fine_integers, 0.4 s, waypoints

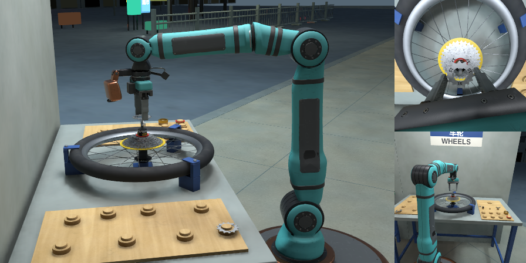R 602 -185 201, 0 0 -100, -12 99 0, 63. Camera 884 1357 601, -29 -92 -28, -95 30 0
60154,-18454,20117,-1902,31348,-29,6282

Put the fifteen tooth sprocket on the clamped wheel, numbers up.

60179,-18335,19247,-1996,31419,2,5386
